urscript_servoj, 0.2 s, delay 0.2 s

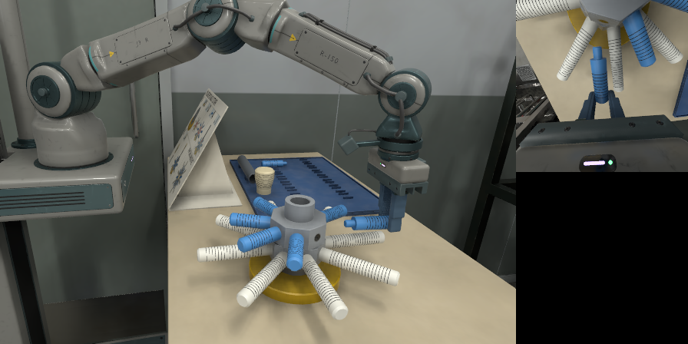R joints 25 63 -20 53 22 65 141, 646 -380 117, 7 0 -100, 8 100 1, 22. Torso joints 608. Base. Camera 271 -851 391, 25 91 -33, 97 -25 4
servoj([0.4412, 1.0920, -0.3465, 0.9193, 0.3819, 1.1292, 2.4668])
rq_move(203)
set_torso([0.608])
set_base([0.000, 0.000, 0.0000])

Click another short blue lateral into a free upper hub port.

servoj([0.4417, 1.1069, -0.4084, 0.9545, 0.4304, 1.0939, 2.6988])
rq_move(255)
set_base([0.000, 0.000, 0.0002])
